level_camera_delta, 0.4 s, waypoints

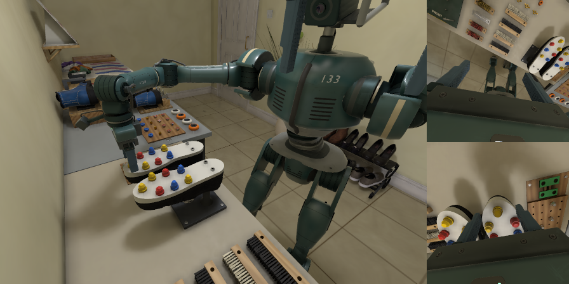R -237 355 482, 1 100 -1, -53 1 85, 71. L 136 46 225, 0 100 0, -74 0 68, 110. Base. Camera 527, 0 52 86, 100 -1 0

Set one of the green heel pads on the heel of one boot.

R498477505
